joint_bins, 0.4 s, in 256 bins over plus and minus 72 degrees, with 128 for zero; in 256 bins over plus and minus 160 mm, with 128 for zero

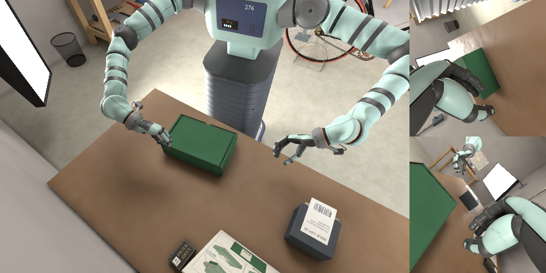R joints 74 42 -71 59 -50 63 72, 597 -72 142, 9 43 -90, -1 90 43, 14, tips 12 26 104, 18 53 106, 4 53 106. L joints 36 85 -48 101 -50 47 7, 484 302 124, 76 -35 -55, 53 82 22, 26, tips 13 -20 105, 18 -58 105, 4 -59 105. Torso joints 247. Base. Camera 883 237 761, -49 -27 -83, -42 91 -5

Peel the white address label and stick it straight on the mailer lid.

128 128 128 128 128 128 128 45 128 128 128 128 128 128 128 128 128 118 133 136 117 121 135 72 83 128 128 128 128 128 128 128 128 128 128 128 128 128
